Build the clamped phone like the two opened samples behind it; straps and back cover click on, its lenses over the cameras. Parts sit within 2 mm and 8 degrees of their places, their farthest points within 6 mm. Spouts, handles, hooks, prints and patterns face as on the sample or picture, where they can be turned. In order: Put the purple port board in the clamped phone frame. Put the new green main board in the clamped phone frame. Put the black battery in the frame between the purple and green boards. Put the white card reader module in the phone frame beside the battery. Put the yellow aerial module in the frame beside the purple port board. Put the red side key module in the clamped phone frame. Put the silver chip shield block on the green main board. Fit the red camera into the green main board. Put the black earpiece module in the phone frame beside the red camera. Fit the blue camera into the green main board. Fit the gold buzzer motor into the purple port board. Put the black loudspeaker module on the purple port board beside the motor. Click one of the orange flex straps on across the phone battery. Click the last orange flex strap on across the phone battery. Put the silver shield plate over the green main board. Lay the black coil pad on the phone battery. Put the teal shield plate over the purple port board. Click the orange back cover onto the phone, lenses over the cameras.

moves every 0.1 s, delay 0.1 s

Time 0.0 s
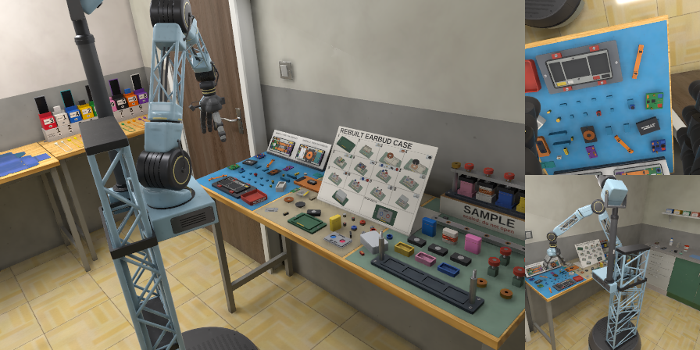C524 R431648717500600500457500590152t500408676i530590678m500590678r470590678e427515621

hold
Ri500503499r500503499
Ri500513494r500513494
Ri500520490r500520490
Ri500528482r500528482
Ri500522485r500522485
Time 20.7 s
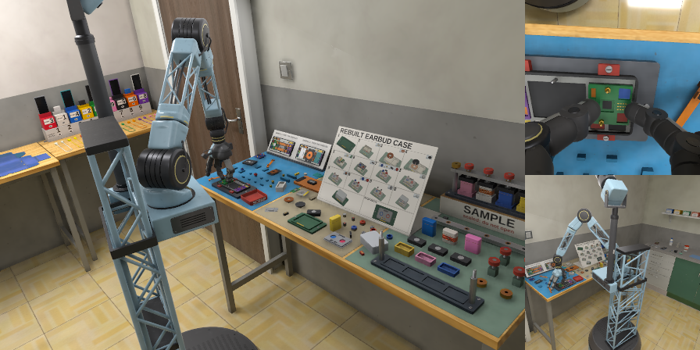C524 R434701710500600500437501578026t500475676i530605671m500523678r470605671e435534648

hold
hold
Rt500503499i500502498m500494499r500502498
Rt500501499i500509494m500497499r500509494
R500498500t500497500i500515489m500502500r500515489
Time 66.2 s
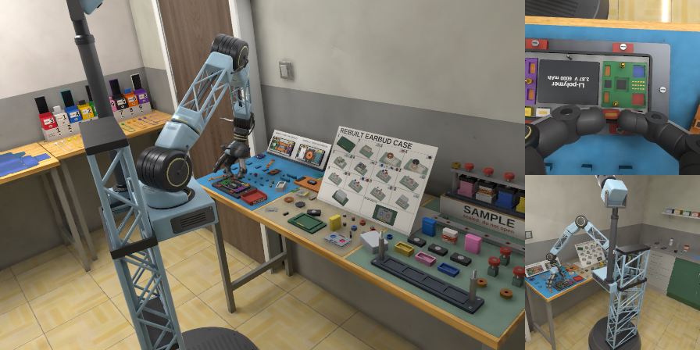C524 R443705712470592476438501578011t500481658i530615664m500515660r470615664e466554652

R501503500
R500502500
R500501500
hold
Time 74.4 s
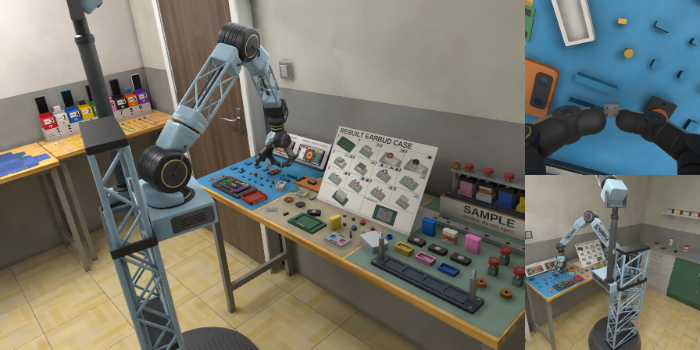C524 R501695710499600502415498553009t500481658i530616664m500513660r470616664e477544631

R434499500499509499500
R435500499499510499500
R434499498499510499500
R434499500498509499500
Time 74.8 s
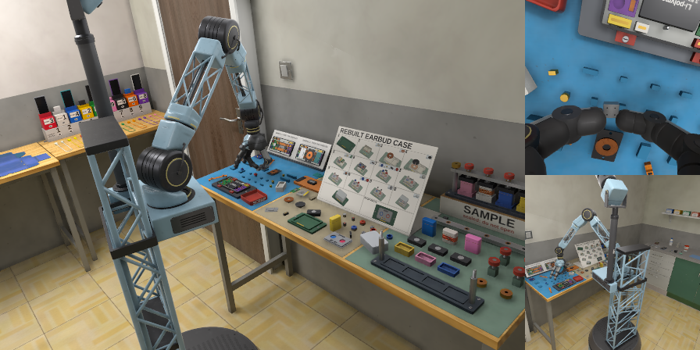C524 R471695710501600500424501565009t500481658i530616664m500513660r470616664e461536637

R435500500498509499500
R438503500499509500500
R443508499499508500500
R457515499499506500500
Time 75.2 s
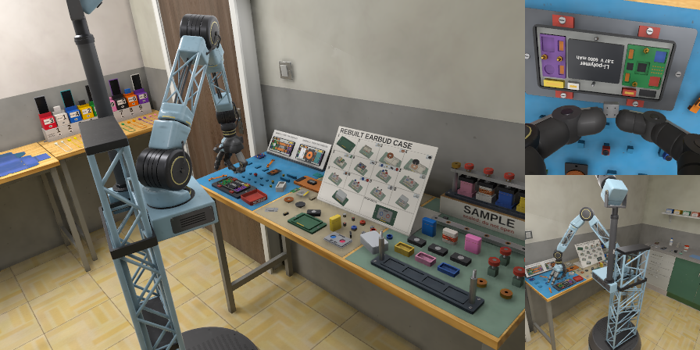C524 R446696709502600498433503574009t500481658i530616664m500513660r470616664e444533642

R471519500499504500500
R487517500
R496510500
R500504499
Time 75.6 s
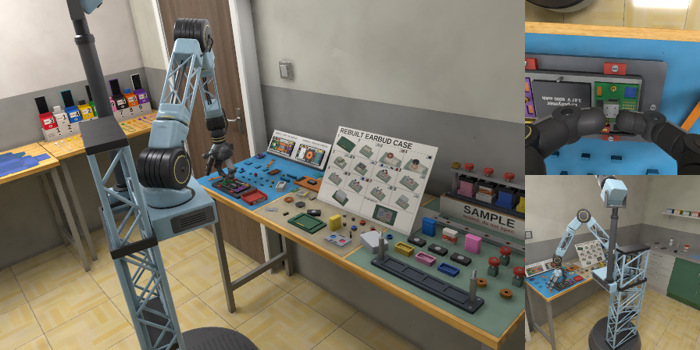C524 R435702709503600497437504578009t500481658i530616664m500513660r470616664e436535649

R500501499500500500500
R500500500
hold
hold
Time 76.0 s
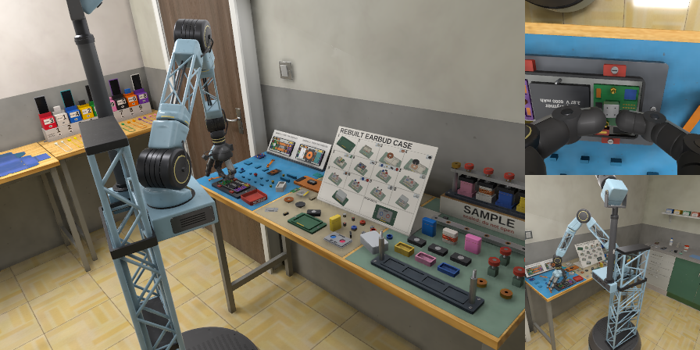C524 R435703709503600497437504577009t500481658i530616664m500513660r470616664e436536649

R500501500
R500501501
R500502501
R501503501500500501500
R501504501
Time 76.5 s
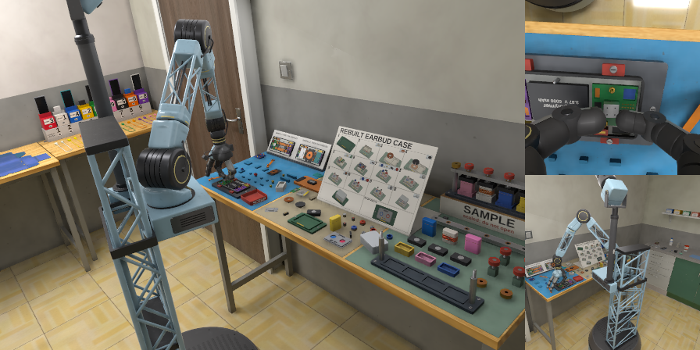C524 R435703709503600497437504577009t500481658i530616664m500513660r470616664e436536650

R502504501
R501503501
R501503500
R501502500
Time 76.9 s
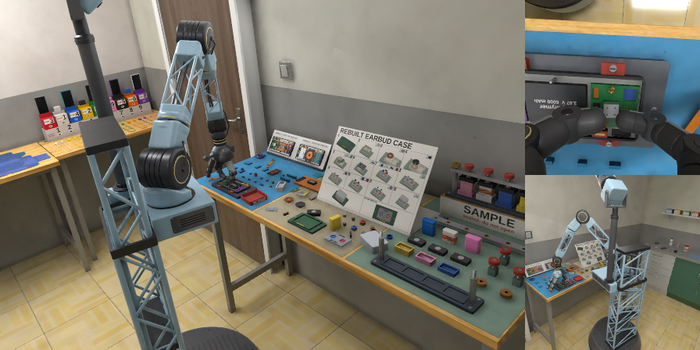C524 R436705710502600497437504577009t500481658i530616664m500513660r470616664e438538651

R500502500
hold
hold
hold
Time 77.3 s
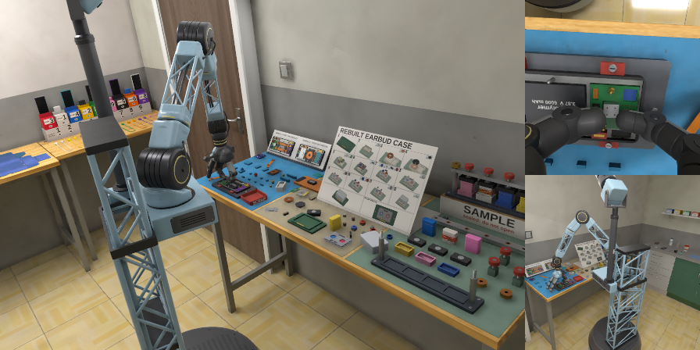C524 R436706710502600497437503577009t500481658i530616664m500513660r470616664e438538651

Rt500501500
Rt500499500m500499500
Rm500501500
hold
Rt500498500i500501499m500504500r500501499
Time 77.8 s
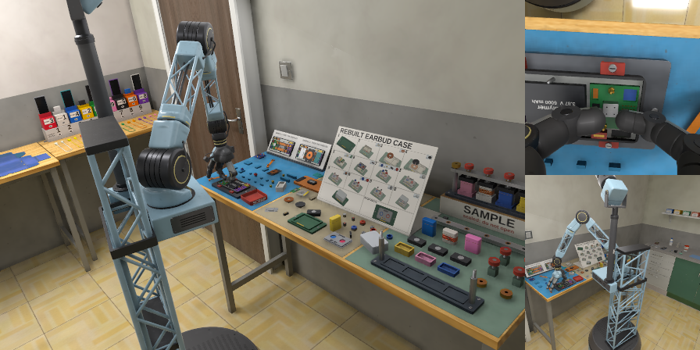C524 R436706710502600497437503577009t500481658i530616664m500513660r470616664e438538651

Rt500499500i500505496m500504500r500505496
Ri500507495r500506495
Ri500506495r500506495
R500498500i500504497r500504497
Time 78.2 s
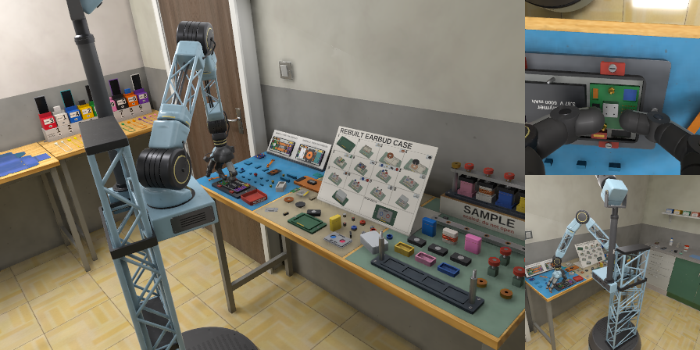C524 R436706710502600497437503577014t500480658i530622659m500517660r470621660e438538651

R500496500r500503498
R503490501t500501500i500504496
R508484503i500502498
R518483508501501501500e507494489
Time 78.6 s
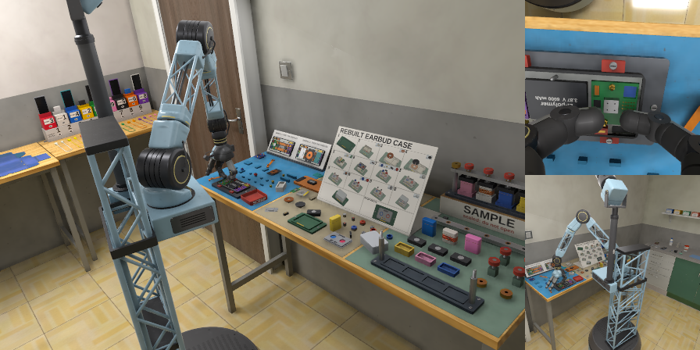C524 R436704710502600497437504577014t500480658i530623658m500517660r470625657e438537650

R531488514502501501500i500503497e516500492
R543494519502501501500
R551498523502501502500
R552500523503501502500
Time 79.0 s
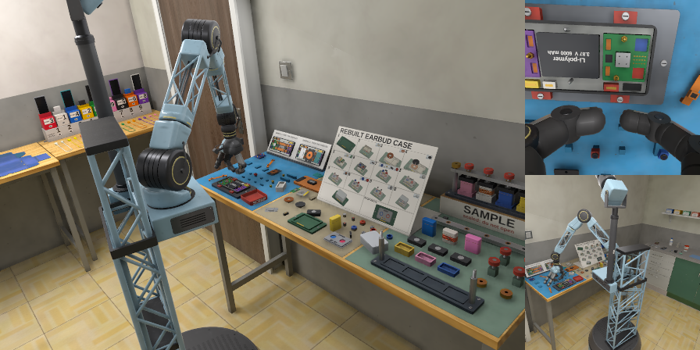C524 R449699716501600499438501578014t500481658i530622659m500518660r470624657e444537647

R548501522503501502500
R537504517503501501500
R525509512
R513511506
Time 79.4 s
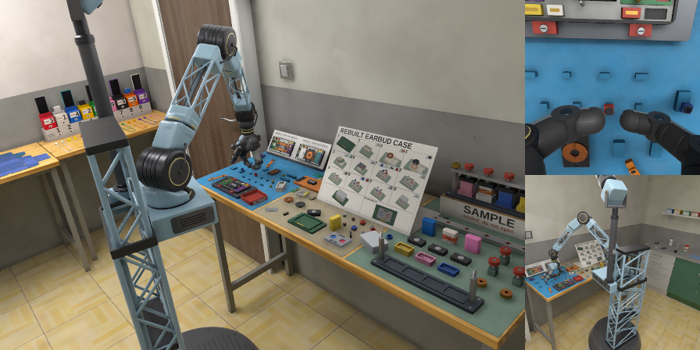C524 R467700725498600502439497579014t500481658i530622659m500518660r470624657e457543647

R504509502
R501505500
hold
hold
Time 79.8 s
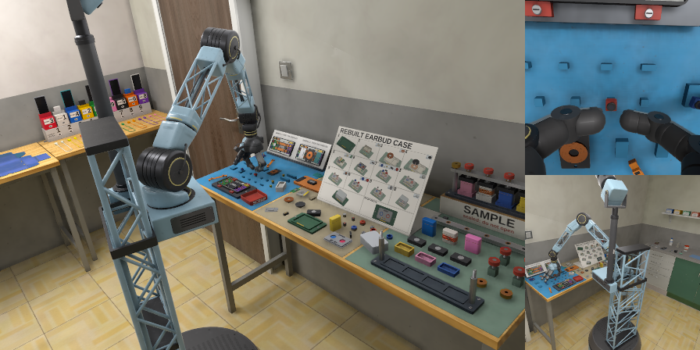C524 R469703726498600503439497579014t500481658i530622659m500518660r470624657e459546649

hold
R500503500500499500500
R500507500
R500510500500498500500
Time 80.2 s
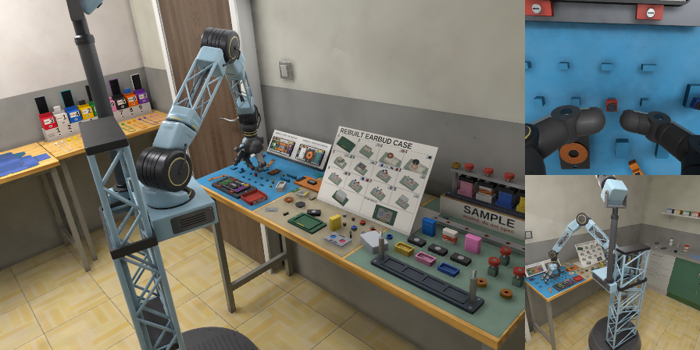C524 R469704726498600503438497579014t500481658i530622659m500518660r470624657e459547649

R500509500
R500507500
R500504500
R500503500
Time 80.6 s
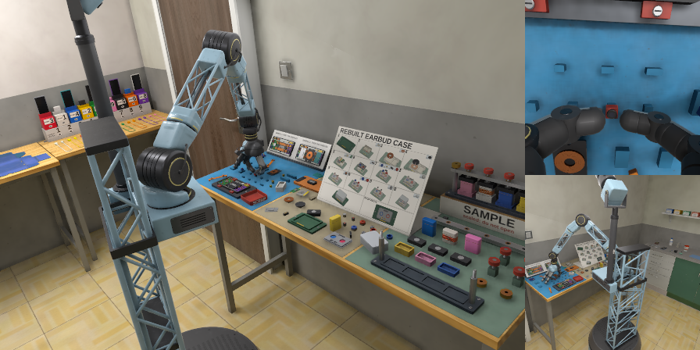C524 R469708726498600503437497578014t500481658i530622659m500518660r470624657e460549651

hold
hold
Rt500502500i500502498m500498500
Rt500505500m500495500
Rm500495500
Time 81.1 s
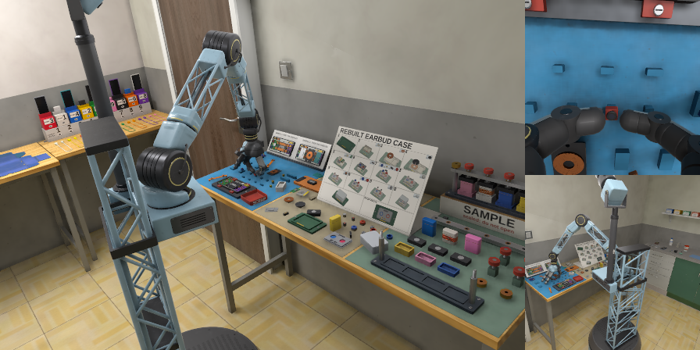C524 R469708726498600503437497578013t500481658i530622659m500517660r470624657e460549651

Rt500504500i500503497m500495500
Rt500504500m500495500
Rt500500499i500503497m500497498
Ri500501499r500498502
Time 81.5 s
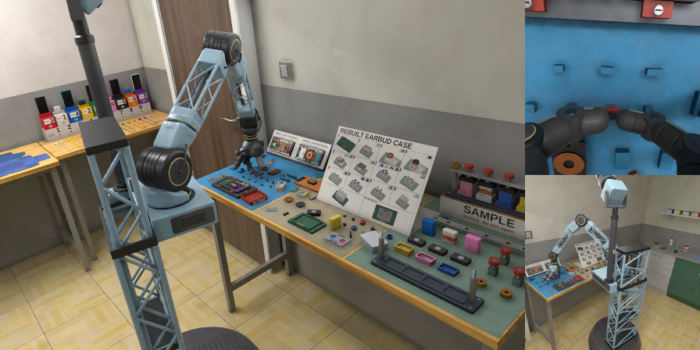C524 R469708726498600503437497578005t500485659i530621660m500513661r470624657e460549651

Ri500500499r500497503
Ri500500499m500499499r500496503
hold
Ri500503498r500498502
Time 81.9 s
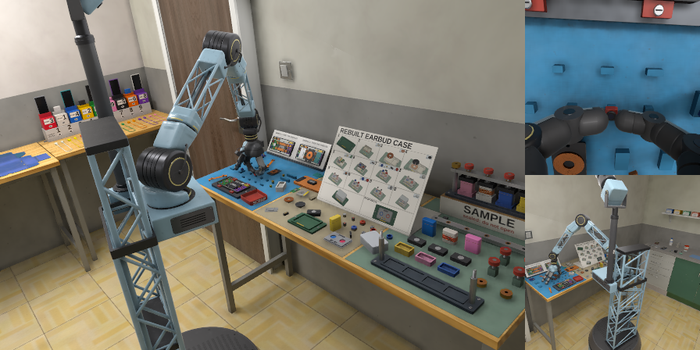C524 R469708726498600503437497578006t500483658i530616664m500513660r470621661e460549651

Rr500496503
R500498499
R500495499r500498502
R498487499500502500500r500498501
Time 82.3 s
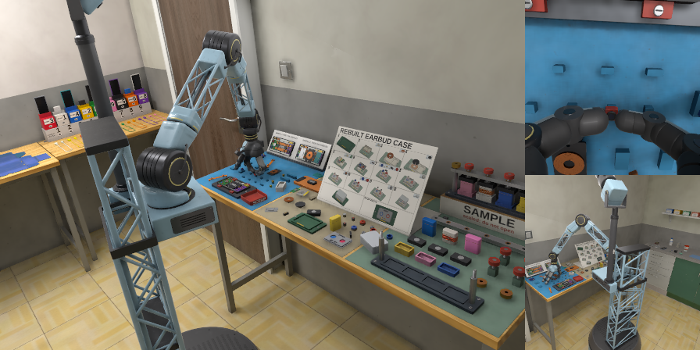C524 R469708726498600503437497578006t500484658i530618663m500513660r470616664e460549651

R495477499500506500500
R489472497500514500500i500501499r500501499
R483475494499523500500
R477484492499529500500
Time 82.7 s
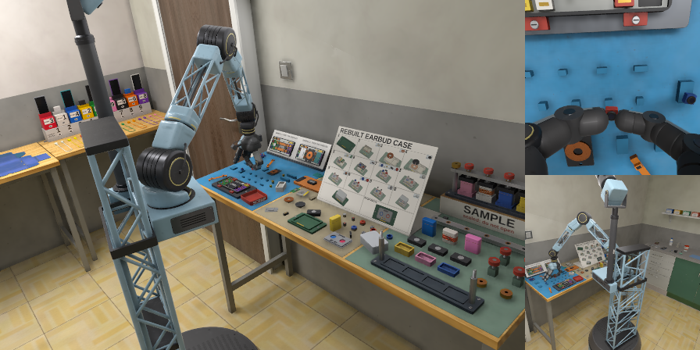C524 R466699725499600503448496585006t500484658i530617663m500513660r470613667e456544648

R474492493499533500500
R473497492499534500500
R474499492498535500500
R474500491499535500500
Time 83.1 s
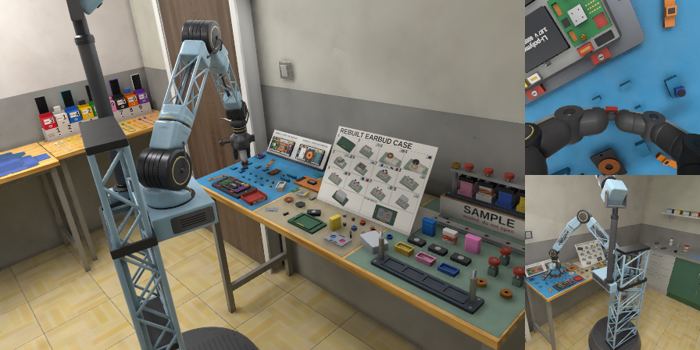C524 R456696722500600503491497600006t500484658i530616664m500513660r470616665e444538648

R473500491499535500500
R473500491499535500500
R473499492499535500500
R474501492499534500500
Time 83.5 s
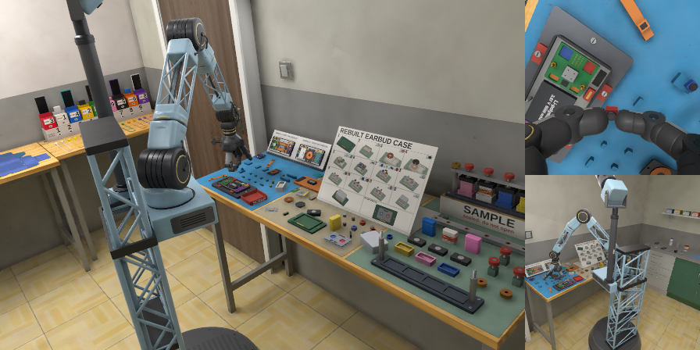C524 R445696718500600501540499592006t500484658i530616665m500513660r470616665e431535650

R476503492499532500500
R480508494499526500500
R486514496499518500500
R492517497500511500500
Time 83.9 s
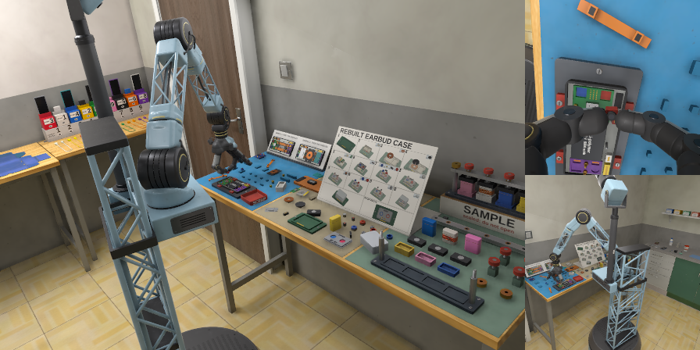C524 R436698715500600500573500568006t500484658i530616665m500513660r470616665e419534651

R498513498500505500500
R499507499
hold
hold
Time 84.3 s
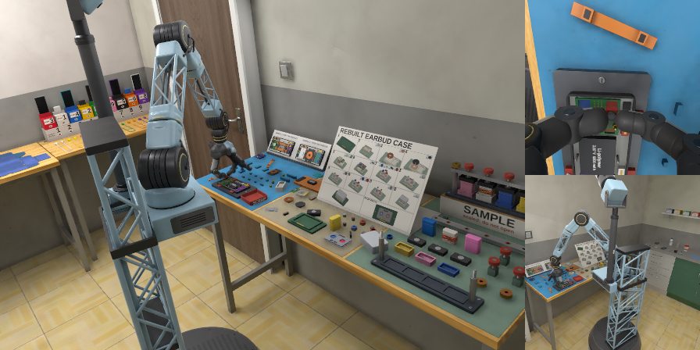C524 R435703715500600500578500563006t500484658i530616665m500513660r470616665e417537654

hold
R500502501
R500504501501500501500
R500505501
R500504500
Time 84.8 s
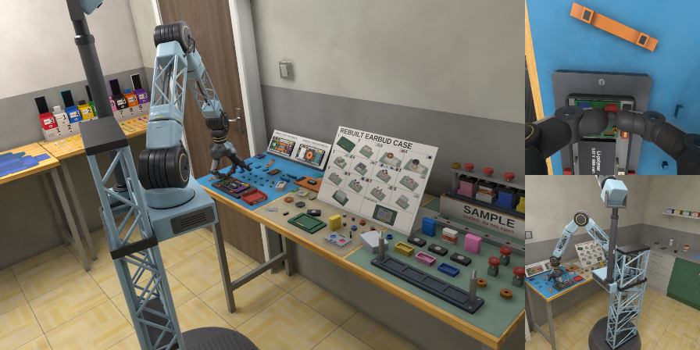C524 R435704715500600500578500563006t500484658i530616665m500513660r470616665e418537655

R500504499
R501503499
R502502498
R501501499
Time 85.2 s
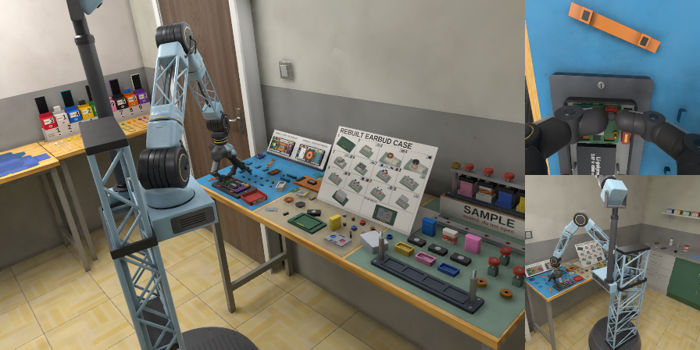C524 R435705715500600501578500563006t500484658i530616665m500513660r470616665e419538655

hold
hold
hold
Rm500499500r500503498
Ri500501499r500501499
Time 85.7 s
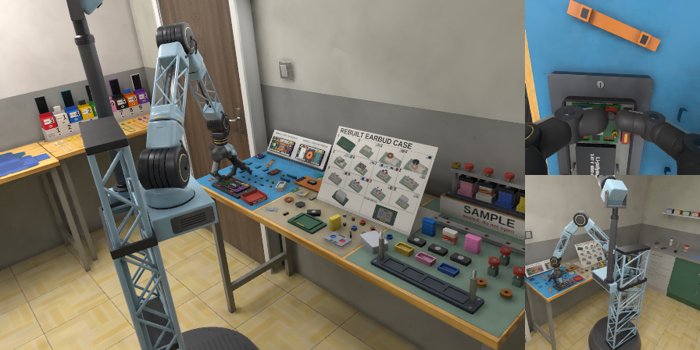C524 R435706715500600501578500563006t500484658i530616665m500513660r470616665e419538656

Rt500499500i500501500m500501500r500499500
Rr500499501
Rt500498500i500501499m500502500r500498502
Rt500498500i500504497m500503500r500503498
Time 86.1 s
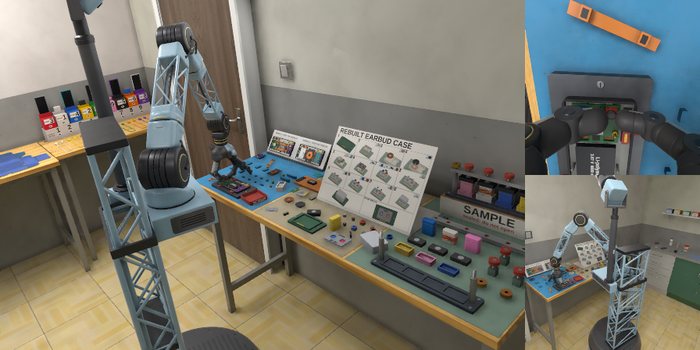C524 R435706715500600501578500563007t500483658i530615665m500513660r470616664e419538656

Ri500506495r500506495
Ri500507494m500502500r500507494
Rr500506495
R500497499t500496500i500505496m500505500r500504496
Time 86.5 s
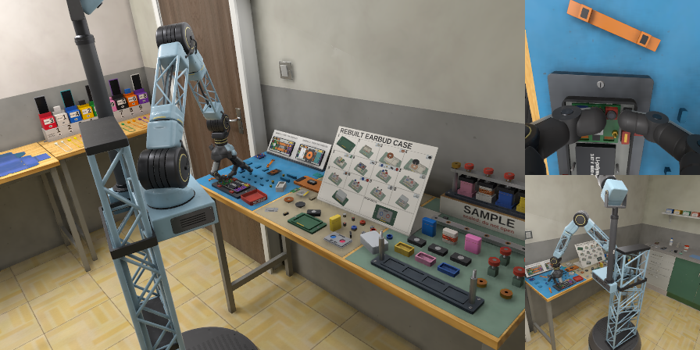C524 R435706715500600501578500563011t500481658i530619662m500516660r470620661e419538656

R501492498t500495500i500505496m500505500
R505482493i500504496r500503497
R511474485500501500500r500505496
R521475472500502500500i500502498m500501500r500503497
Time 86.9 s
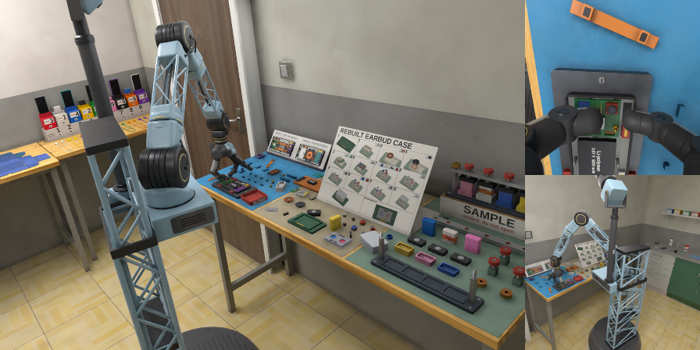C524 R436703714500600501578500563019t500478658i530623658m500520660r470621661e419536653

R529482460500502500500i500504496r500504497
R535492451500502500500r500501499
R537497447500502500500e519485476
R538500446500503499500e520488478
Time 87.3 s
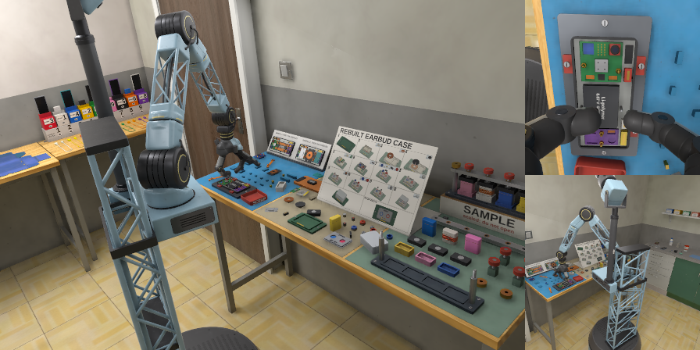C524 R447695700500600501579499561021t500477657i530622660m500521660r470625656e425527642

R538500447500503499500r500502498e522489477
R538500446499503499500
R538499446499503500500
R538499446500503499500
